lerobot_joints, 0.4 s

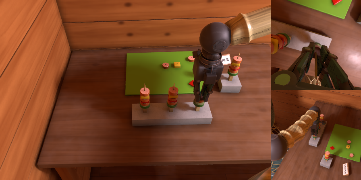R joints 122 52 53 130 97 70 -89, 561 -205 130, 0 0 -100, -36 -93 0, 16. Torso joints 657. Base. Camera 128 193 725, 66 -23 -72, -36 -93 -4
{"j1.pos": 121.7, "j2.pos": 52.5, "j3.pos": 52.6, "j4.pos": 129.9, "j5.pos": 97.5, "j6.pos": 69.6, "j7.pos": -88.7, "grip.pos": 14, "t1.pos": 657.0, "forward.pos": 0.0, "left.pos": 0.0, "turn_left.pos": 0.0}

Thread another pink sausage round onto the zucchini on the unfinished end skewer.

{"j1.pos": 120.8, "j2.pos": 52.4, "j3.pos": 52.0, "j4.pos": 130.0, "j5.pos": 96.1, "j6.pos": 68.6, "j7.pos": -88.3, "grip.pos": 14, "t1.pos": 656.8, "forward.pos": 0.0, "left.pos": 0.0, "turn_left.pos": 0.0}
